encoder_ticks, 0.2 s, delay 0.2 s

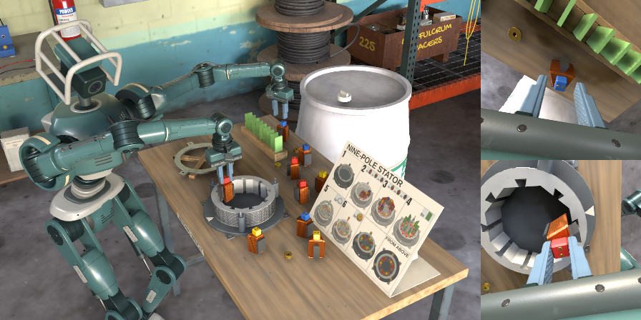R joints 114 -19 -117 54 -50 78 -85, 462 151 157, 0 1 -100, -52 -85 -1, 22. L joints 105 81 -101 56 88 -93 -125, 384 686 136, 1 5 -100, -99 17 0, 39. Torso joints 380. Base. Camera 1310 -1026 1130, -47 71 -53, 85 53 -5
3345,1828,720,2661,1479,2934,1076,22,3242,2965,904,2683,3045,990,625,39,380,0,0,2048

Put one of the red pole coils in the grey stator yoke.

3348,1829,721,2661,1481,2936,1076,0,3205,2947,899,2609,3060,1035,565,39,380,0,0,2048
